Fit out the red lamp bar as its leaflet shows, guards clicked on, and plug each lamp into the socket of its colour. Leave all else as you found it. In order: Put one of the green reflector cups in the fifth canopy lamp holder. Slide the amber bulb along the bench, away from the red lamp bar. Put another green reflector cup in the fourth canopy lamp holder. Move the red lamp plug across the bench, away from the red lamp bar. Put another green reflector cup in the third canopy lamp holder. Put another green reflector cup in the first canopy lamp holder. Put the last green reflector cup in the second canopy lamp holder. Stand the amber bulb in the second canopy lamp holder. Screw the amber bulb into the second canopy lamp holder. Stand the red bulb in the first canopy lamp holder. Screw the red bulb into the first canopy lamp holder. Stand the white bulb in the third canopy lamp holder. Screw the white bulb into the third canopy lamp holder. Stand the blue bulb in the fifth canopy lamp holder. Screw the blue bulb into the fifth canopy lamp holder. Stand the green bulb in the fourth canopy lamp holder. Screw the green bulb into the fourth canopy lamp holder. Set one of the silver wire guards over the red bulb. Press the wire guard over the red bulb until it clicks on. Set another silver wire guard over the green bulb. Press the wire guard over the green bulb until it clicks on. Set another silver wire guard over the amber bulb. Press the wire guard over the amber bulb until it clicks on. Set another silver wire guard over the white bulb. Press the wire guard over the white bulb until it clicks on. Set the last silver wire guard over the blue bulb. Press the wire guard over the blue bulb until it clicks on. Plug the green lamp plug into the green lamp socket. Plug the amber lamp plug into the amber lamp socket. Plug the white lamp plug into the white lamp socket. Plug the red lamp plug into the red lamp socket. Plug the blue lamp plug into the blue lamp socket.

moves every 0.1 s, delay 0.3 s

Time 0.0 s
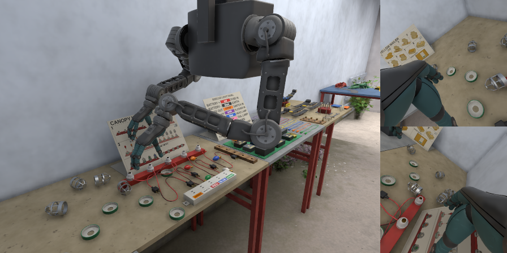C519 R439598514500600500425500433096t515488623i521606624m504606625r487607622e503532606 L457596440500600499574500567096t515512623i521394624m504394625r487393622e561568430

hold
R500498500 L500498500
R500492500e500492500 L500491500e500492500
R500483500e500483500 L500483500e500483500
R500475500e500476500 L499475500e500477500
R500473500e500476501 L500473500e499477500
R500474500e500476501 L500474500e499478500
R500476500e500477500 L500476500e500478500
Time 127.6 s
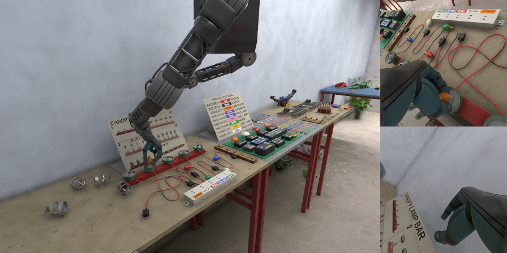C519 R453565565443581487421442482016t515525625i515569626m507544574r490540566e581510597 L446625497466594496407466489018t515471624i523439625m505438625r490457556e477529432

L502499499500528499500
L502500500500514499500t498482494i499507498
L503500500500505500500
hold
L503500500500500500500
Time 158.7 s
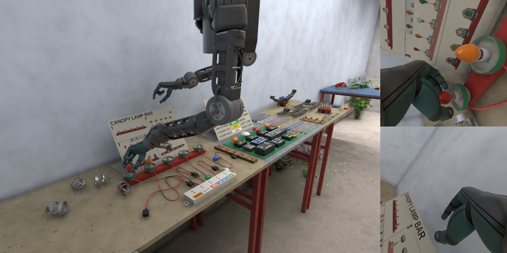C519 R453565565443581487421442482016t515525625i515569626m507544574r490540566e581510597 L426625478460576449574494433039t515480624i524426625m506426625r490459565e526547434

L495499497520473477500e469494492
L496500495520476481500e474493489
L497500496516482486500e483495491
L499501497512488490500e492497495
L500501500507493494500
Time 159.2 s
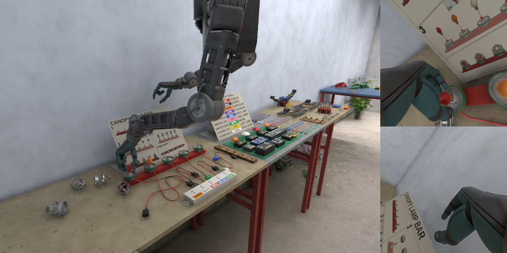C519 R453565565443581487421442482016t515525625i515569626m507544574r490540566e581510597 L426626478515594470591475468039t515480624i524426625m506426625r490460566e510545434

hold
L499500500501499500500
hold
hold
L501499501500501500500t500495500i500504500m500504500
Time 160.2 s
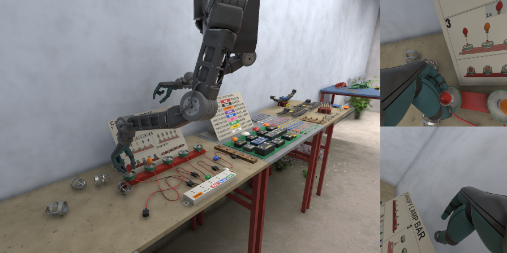C519 R453565565443581487421442482016t515525625i515569626m507544574r490540566e581510597 L426626478534594493592466481033t515477624i524429625m506429625r490460566e506544431

L500500500500502500500t500496500i500504500m500504500
L500500500500506500500t500501500i500504500m500504500
L500500501500517500500i500504500m500504500
L501500501500529500500i500502500m500499500
L502500502500541500500t501491498i499503499m500502499r500500499
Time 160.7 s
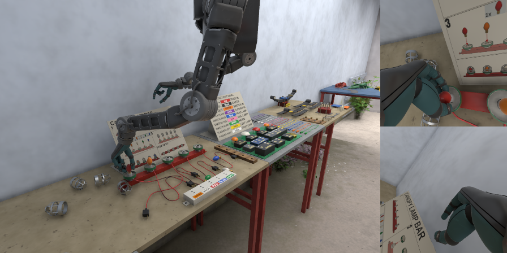C519 R453565565443581487421442482016t515525625i515569626m507544574r490540566e581510597 L426626478534594492592465480023t515473624i524435625m506435625r490460566e506544431

L503500502501549500500t501484496i499506498m500505497r500500497
L503500502501553500500t502480494i499508497m500509496
L503500502500553500500t500488497i499506498m500506498r500500497
L504500502500553500500r500500497
L504500501500554499500
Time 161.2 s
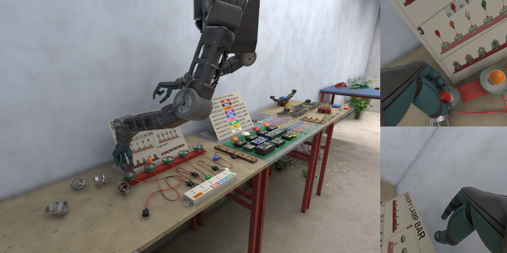C519 R453565565443581487421442482016t515525625i515569626m507544574r490540566e581510597 L426626478525594476568466436019t516470624i523437625m506437625r490460565e499541426

L504500500500554499500r500500497
L504500499500554499500
L505500499501554499500r500499497
L504500498500554499500t501487496r500499497
L504500497500554499500t502485496i499507498m500507497
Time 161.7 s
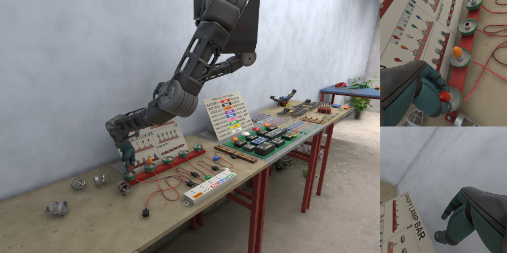C519 R452565565443581487421442482016t515525625i515569626m507544574r490540566e581510597 L426626478496594465490465407018t515470624i523437625m506437625r490460561e488535424

L504500497500554500500t502483495i499508498m500508497r500499498
L504500496500554500500t502482494
L503500496500554499500r500499499
L503500495499552499500
L503500495500548500500
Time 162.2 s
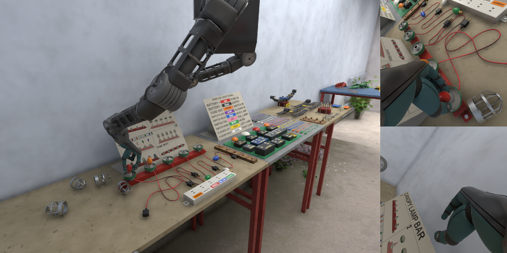C519 R452565565443581487421442482016t515525625i515569626m507544574r490540566e581510597 L426626478470594483419465453018t515470624i523438625m506437625r490458557e480531429

L502500496500537500500
L502500496499525500500
L502500497499513500500
hold
hold
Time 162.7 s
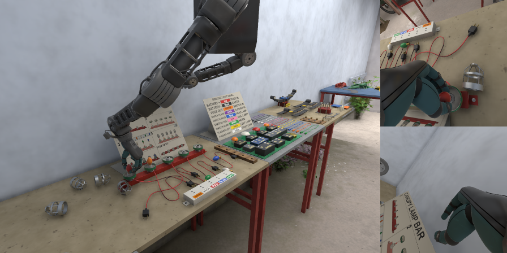C519 R452565565443581487421442482016t515525625i515569626m507544574r490540566e581510597 L426626478467594511411465528017t515471624i523439625m506438625r490457556e476528430

L503499498499498500500t501485496i499505498m500505498
L503499498499494500500t500495499i500502499m500502499
L503500499500483500500t500501500i500499500m500499500
L502500500500471500500t500503500i500496500m500497500
L501500501500458500500t501504499i500494500m500494500
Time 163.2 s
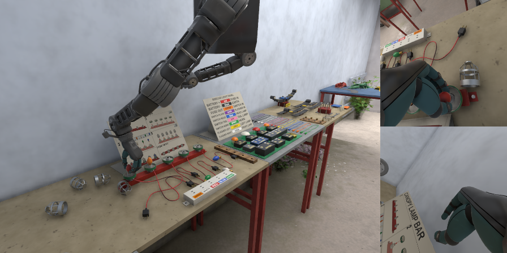C519 R452565565443581487421442482016t515525625i515569626m507544574r490540566e581510597 L426626478469594514414466538018t516471624i523439625m506438625r490457556e475528430

L500500502499450500500t501505499i500491500m500491500r500501504
L500500503499446501500t501505499r500501505
L499499504500446501500t500502500r500500507e510507491
L498499503500446501500r500501506e511506489
L497500502500446500500t500499501r500501505
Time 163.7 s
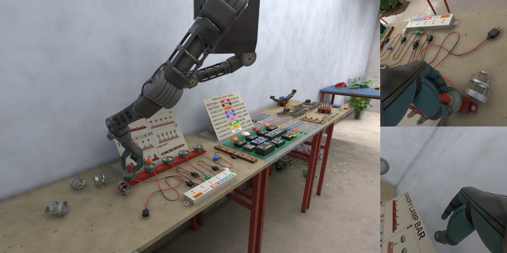C519 R453565565443581487421442482016t515525625i515569626m507544574r490540566e581510597 L427626478466594496407466489029t515477624i523433625m506433625r490458556e478530430

L497500503500446500500
L497500502500447500500
L497500500500447501500
L497500500500446501500
L497500501500446500500
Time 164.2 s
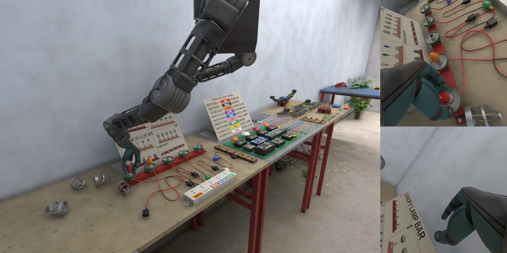C519 R453565565443581487421442482016t515525625i515569626m507544574r490540566e581510597 L426625479483594470454466418035t515479624i523429625m506429625r490459565e484533427

L497499500500446500500
L497499499500446500500
L498500498500447500500
L497500499500448500500
L498500499500452501500
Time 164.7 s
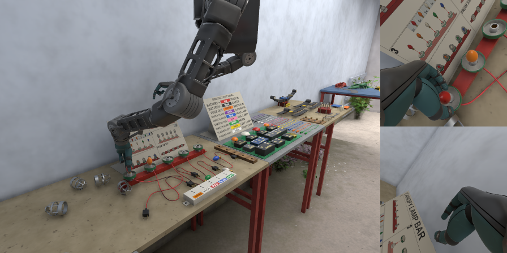C519 R453565565443581487421442482016t515525625i515569626m507544574r490540566e581510597 L426625478514594468538466414035t515479625i523429625m506429625r490459565e494538424

L499500498500463501500
L500500499500475500500
L499500499499487500500
hold
L500500500
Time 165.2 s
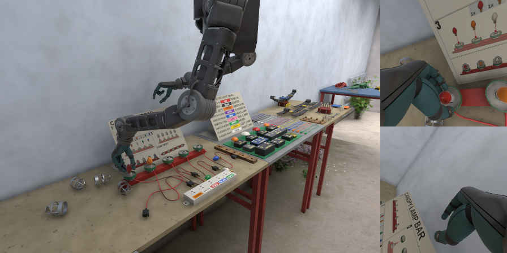C519 R453565565443581487421442482016t515525625i515569626m507544574r490540566e581510597 L426625478532594489589466470035t515479625i523429625m506429625r490459565e504543429

hold
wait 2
Lt500494500i500503501m500504501
hold
Li500504500m500505500
Lt500495500i500506500m500506500
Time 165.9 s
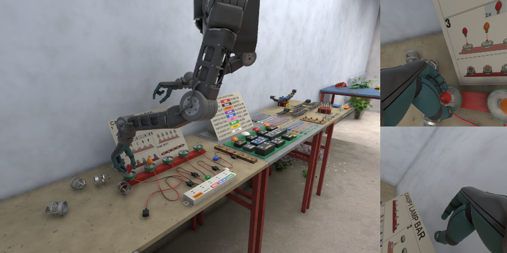C519 R453565565443581487421442482016t515525625i515569626m507544574r490540566e581510597 L426625478533594492592466480035t515479625i523429625m506429625r490459565e505543430

Lt500495500i500506500m500506500
Li500505500m500505500
Lt500501500i500501500
Lt500492497i499505498m500504498
Lt501484495i499508497m500507497r500500497
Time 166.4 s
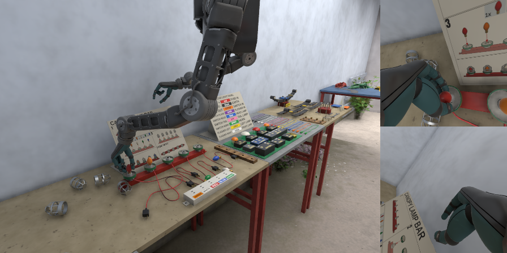C519 R453565565443581487421442482016t515525625i515569626m507544574r490540566e581510597 L426625478533594492592466480022t515472625i524435626m506436626r490459565e505543430

Lt502478493i499511497m500509496
hold
Li498510497m499509496r500500497
hold
Lr500500497
L500500500500501500500
L500500500500507500500r500499497
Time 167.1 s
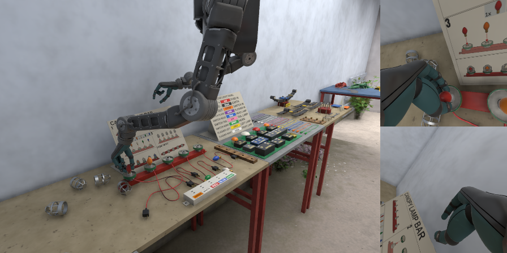C519 R453565565443581487421442482016t515525625i515569626m507544574r490540566e581510597 L426625478533594492592466480018t515470624i524437626m507438625r490459562e506543430

L500500501500516500500
L501500502500531500500
L502500503500544499500r500499498
L503500502500552499500
L503500502501555499500
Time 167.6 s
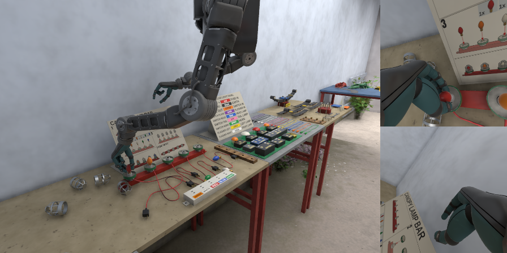C519 R453565565443581487421442482016t515525625i515569626m507544574r490540566e581510597 L426626478532594489590466471018t516470624i523437625m506438625r490459558e505543429

L504500502501557500500
L505500501500557500500
L505500500500557499500
L506500500500557499500
L506500499500558499500
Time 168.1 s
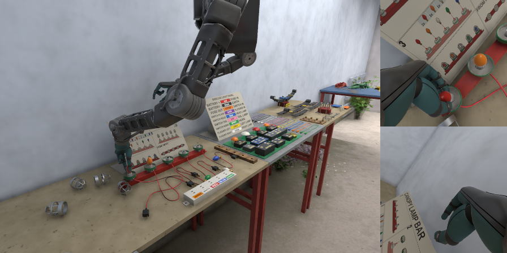C519 R453565565443581487421442482016t515525625i515569626m507544574r490540566e581510597 L426625478513594468536466413017t516469624i523436625m506438625r490458556e494538423

L506500498500558499500
L505500497500557499500
L505500496500557499500
L505500495500557499500
L504500495499557499500
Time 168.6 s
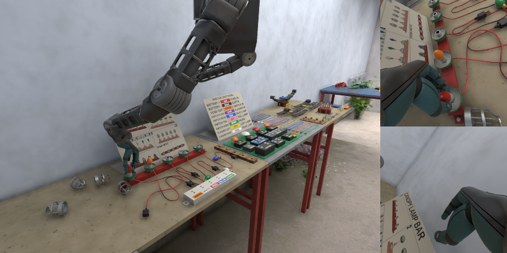C519 R452565565443581487421442482016t515525625i515569626m507544574r490540566e581510597 L426625479480594472447465422017t515470624i523437625m505438625r490458556e483532426

L504500494499555500500
L503500494499551500500
L503500495499540499500
L503500495499527499500
L503499496499514500500t500480493r499499500
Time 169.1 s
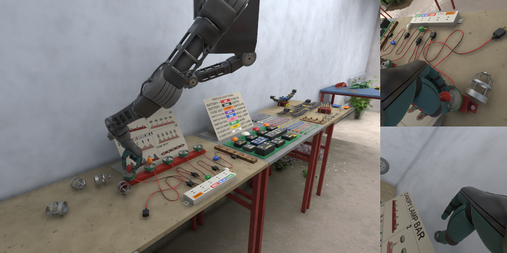C519 R452565565443581487421442482016t515525625i515569626m507544574r490540566e581510597 L426625479465594500406465500017t516470624i523437625m505438625r490458556e477529430

hold
hold
L502499497500497500500t500484496i499507498m500505498
L503499497500493500500t500495499i500502499m500502499
L503499498499483500500t501501500i500499500m500499500
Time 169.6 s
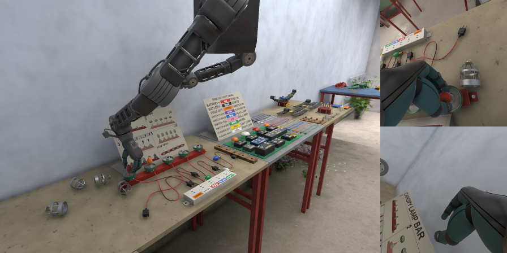C519 R452565565443581487421442482016t515525625i515569626m507544574r490540566e581510597 L426625478468594514415465539018t515471624i523438625m505439625r489457556e475527430

L502499500499471500500t501503500i500496500m500497500
L501500501499458500500t502503499i500494500m500495500
L500500502500450500500t502505499i500491500m500491500r501502504
L500500503500447500500r501503507e508506494
L499499504500446501500t500502500m501495500
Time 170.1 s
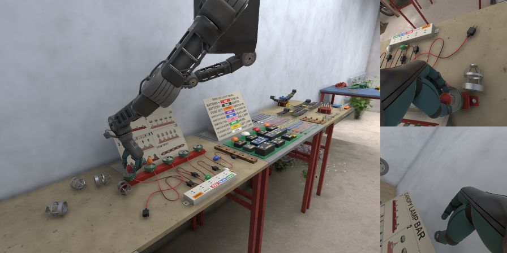C519 R453565565443581487421442482016t515525625i515569626m507544574r490540566e581510597 L427625478466594507408466520023t514475625i523437625m505438625r489457556e476528430

L498500503500446501500r500501506
L498500503500446500500
L497500503500446500500r500500503
L497500501500447500500
L497500500500447500500
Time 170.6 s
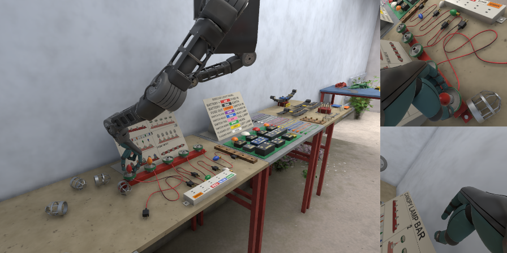C519 R453565565443581487421442482016t515525625i515569626m507544574r490540566e581510597 L427625478473594478427465441036t516479624i523428625m506429625r490460563e481531427

L497500501500446500500
L496499501500446500500
L497500500500446500500
L497500499499446501500
L498500499499447501500
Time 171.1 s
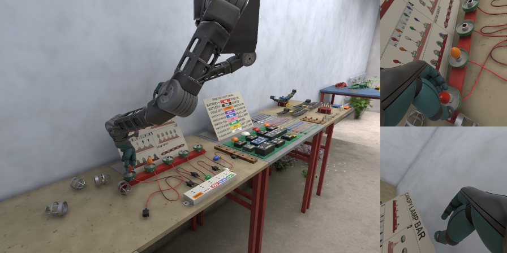C519 R453565565443581487421442482016t515525625i515569626m507544574r490540566e581510597 L426625478502594466504466406035t516479624i523428625m506429625r490460566e490536424

L498499499500449500500
L498499498500452500500
L498500498500462500500
L499500499500475501500
L500500499500487501500
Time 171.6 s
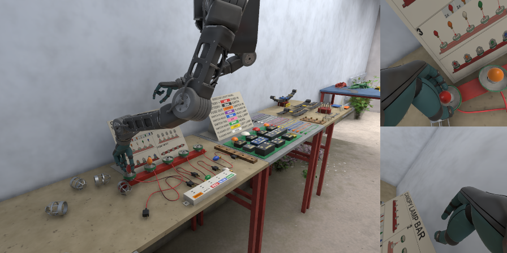C519 R453565565443581487421442482016t515525625i515569626m507544574r490540566e581510597 L426625478528594480577466446035t516479624i523428625m506429625r490460566e501541426

hold
hold
hold
Lt499495500i500504500m500505500
hold
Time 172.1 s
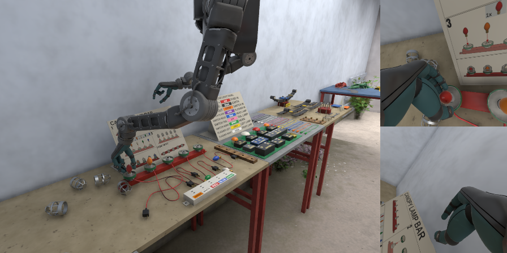C519 R453565565443581487421442482016t515525625i515569626m507544574r490540566e581510597 L426625478533594493592466481035t516479624i523428625m506429625r490460566e506543430

Li500504500m500505500
Lt500496500i500504500m500505500
Lt500496500i500504500m500505500
Li500504500m500505500
L500500500t500499500i500499500m500499500
Lt501494498i500502499m500504498r500500499
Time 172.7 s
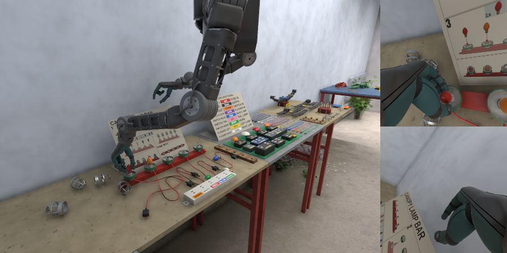C519 R453565565443581487421442482016t515525625i515569626m507544574r490540566e581510597 L426625478533594493592466480025t515474624i523433625m506434625r490460566e506543430

Lt501486496i499506498m499507497r500500497
Lt502481494i499510498m499511496
Li499509498r500500497
Li499509498r500500497
Lt502482494
Lr500500497
L500500500500504500500r500500497
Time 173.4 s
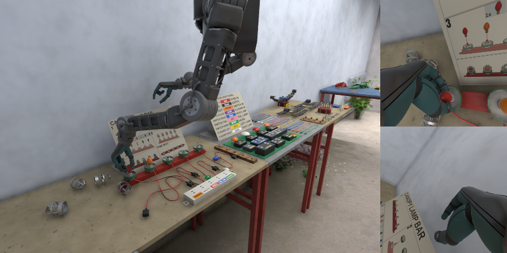C519 R453565565443581487421442482016t515525625i515569626m507544574r490540566e581510597 L426625478533594493592466480019t515470624i524435625m506437625r490460563e506543430

L500500501500511499500
L501500502500524499500r500499497
L502500502500538500500
L503500503500549500500
L504500503500554499500i499510497r500499499
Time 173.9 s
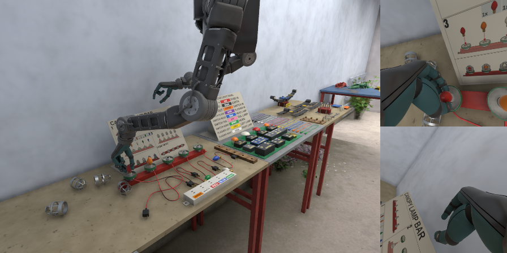C519 R453565565443581487421442482016t515525625i515569626m507544574r490540566e581510597 L426625478533594491591466475019t515470624i524435625m506437625r490460559e505543429

L504500502500556499500
L505500501500557499500t500489497i499507498m501507497r500498499
L506500501500557499500t500487497i498508498m501508497
L506500500500557499500t500485495m500509496
L506500499501557499500t501483495i498509497m500510496
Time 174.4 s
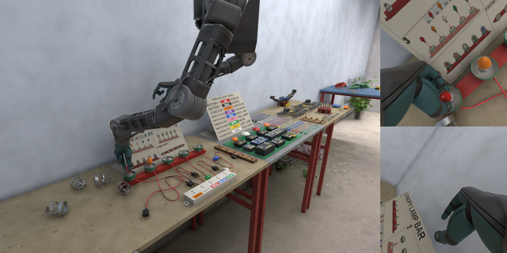C519 R452565565443581487421442482016t515525625i515569626m507544574r490540566e581510597 L426625478516594469544466417018t516469624i524435625m505437625r490458556e495538423

L506500498500557499500
L506500497500557499500
L506500496500557499500
L505500495500558499500
L505500495499558499500
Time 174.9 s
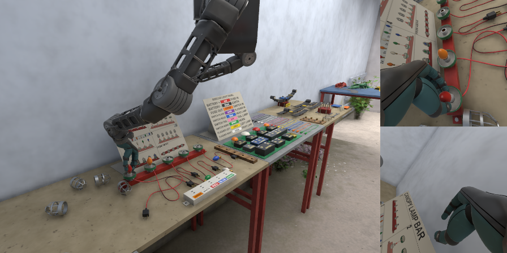C519 R452565565443581487421442482016t515525625i515569626m507544574r490540566e581510597 L426625479483594470456466417019t514470624i523436625m506437625r490457555e484533425

L504500494499556500500
L503500494499554500500t503481494
L503500494499546499500
L502500495499533499500
L502500495499520499500
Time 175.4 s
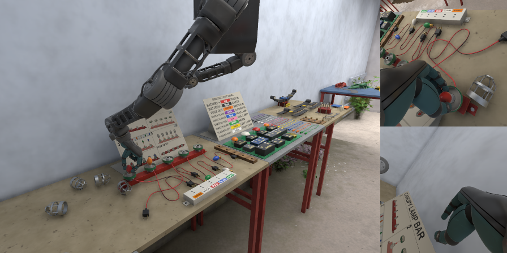C519 R452565565443581487421442482016t515525625i515569626m507544574r490540566e581510597 L426625479465594497407465491019t514471624i523436625m506438625r490457555e477529430

hold
hold
L503499496
hold
hold
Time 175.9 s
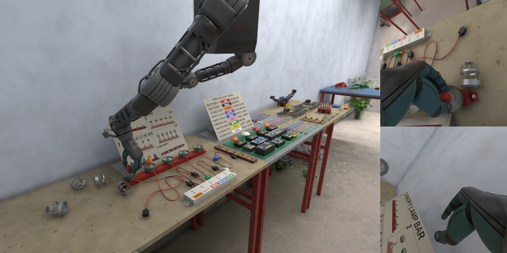C519 R452565565443581487421442482016t515525625i515569626m507544574r490540566e581510597 L426625479469594515414465538019t516471624i523436625m506438625r490457555e475527430

L503500496499498500500t500485496i499506499m500506498
L503500496499494500500t500495499i500502499m500502499
L503500497499483500500t500501500i500499500m500499500
L502500499499470500500t501503500i500496500m500496500e502502498
L501500500499458500500t501503500i500494501m500494500
L500499501499450500500t502504499i500494500m500491500r500502504
L500500502500446500500i500496500r500503506
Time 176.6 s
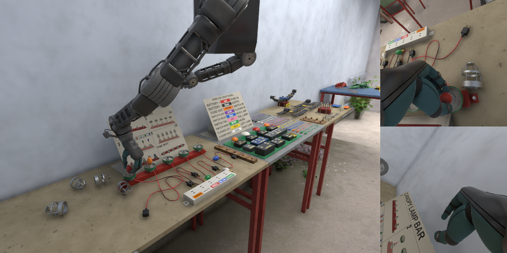C519 R453565565443581487421442482016t515525625i515569626m507544574r490540566e581510597 L427625478467594512411465530022t514474625i523437625m506438625r490457555e476528430

L499500504500446500500t500502500i500497500r500503507
L498500503500446500500r500501506
L497499503500446500500r500500505
L498500502500446500500
L497500502499447500500
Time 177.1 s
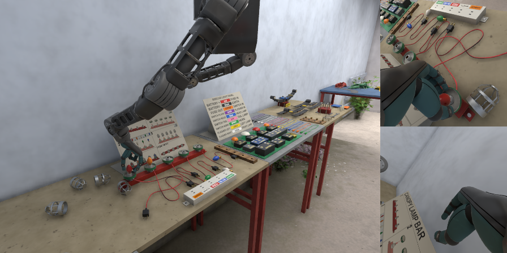C519 R453565565443581487421442482016t515525625i515569626m507544574r490540566e581510597 L427625478470594484417466455035t515479624i523429625m506428625r490459561e479530428

L497500501499447500500
L496499501500447501500
L497500499500446501500
L497500500500446500500
L497500500500446500500
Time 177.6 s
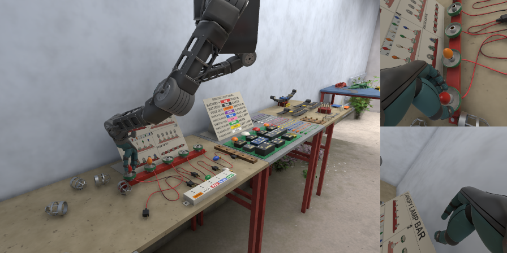C519 R453565565443581487421442482016t515525625i515569626m507544574r490540566e581510597 L426625478495594466486465407036t515479625i523428625m506428625r490460566e487535424

L497499500500447500500
L498500498500448501500
L498500498500452501500
L499500498500462500500
L499500499500475500500
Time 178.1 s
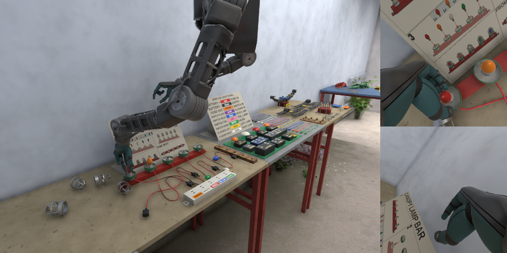C519 R453565565443581487421442482016t515525625i515569626m507544574r490540566e581510597 L426625478525594476566465433036t515479625i523428625m506428625r490459566e498540424

L499499500499487500500
hold
hold
L500500500
hold
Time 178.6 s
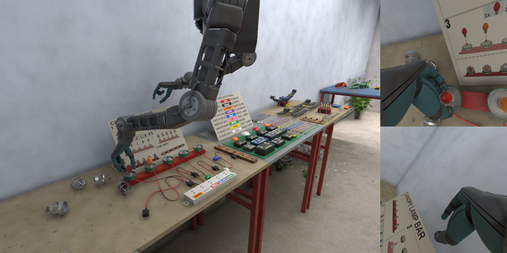C519 R453565565443581487421442482016t515525625i515569626m507544574r490540566e581510597 L426625478533594493592466480036t515479625i523428625m506428625r490459566e505543429

Lt500494500i500505500m500505500
hold
Lt500494500m500505500
Lt500495500i500505500m500505500
Lt500495500i501500500m500505500
Lt500495500m500505500
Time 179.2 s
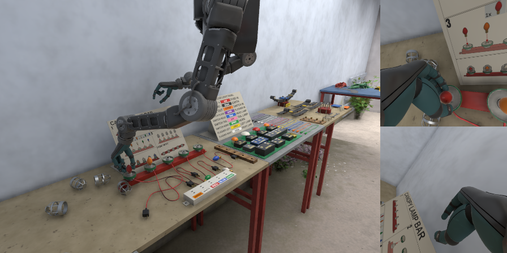C519 R453565565443581487421442482016t515525625i515569626m507544574r490540566e581510597 L426625478534594492592466481027t515474625i523432625m506432625r490459566e505543429

Lt500495499i500503499m500502499
Lt501487496i499508498m500506497r500500498
Lt501486495i498509498m500507496r500500497
Lt501484494i498509498m500509496
Lt501484495r500500497
Lt502484495r500500497
hold
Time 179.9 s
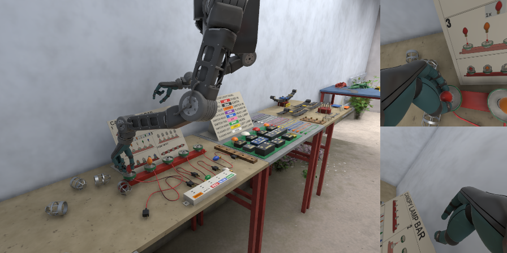C519 R453565565443581487421442482016t515525625i515569626m507544574r490540566e581510597 L426625478534594492592466481020t515469624i524434625m506435625r490459564e505543429

Lr500500497
L500500500500504500500
L500500501500511500500
L501500502500524500500r500499498
L502500503500538500500
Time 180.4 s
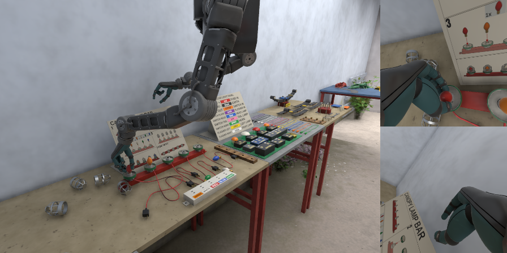C519 R453565565443581487421442482016t515525625i515569626m507544574r490540566e581510597 L426625478534594492592466480019t515469624i524434625m506436625r490459560e505543429

L503500503501549500500
L504500503501554499500t501484495r500499498
L505500502500556499500t501483494i499510497
L506500501500557499500t502480493i499511497m499510496r499499499
L506500501500557499500t502478492i499512496m499512495
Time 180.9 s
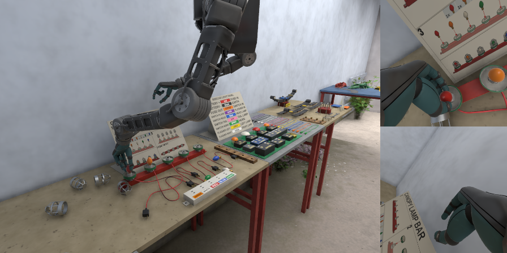C519 R452565565443581487421442482016t515525625i515569626m507544574r490540566e581510597 L426625478523594476567466433019t516469624i523434625m506436625r490458557e499541424

L507500500500557499500t503477492i499513496
L507500499500557499500
L507500498500558499500
L507500497500558499500
L506500496500557499500
